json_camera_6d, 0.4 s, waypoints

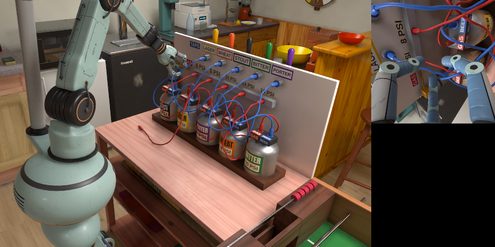R -26 -267 1531, 55 45 70, -82 46 34, 35, tips 0 -26 147, 22 13 147, -22 13 147. Base. Camera 844, 3 -88 -47
{"arm": {"position": [-0.026, -0.267, 1.531], "rotation": [0.170, 0.761, -0.626, -0.816, 0.465, 0.344], "gripper": 0.035, "thumb": [0.000, -0.026, 0.147], "index": [0.022, 0.013, 0.147], "middle": [-0.022, 0.013, 0.147]}, "base": [0.000, 0.000, 0.000]}

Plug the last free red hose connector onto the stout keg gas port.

{"arm": {"position": [-0.091, -0.275, 1.506], "rotation": [-0.229, 0.852, -0.470, -0.867, 0.041, 0.497], "gripper": 0.035, "thumb": [0.000, -0.026, 0.147], "index": [0.022, 0.013, 0.146], "middle": [-0.022, 0.012, 0.146]}, "base": [0.000, 0.000, 0.000]}
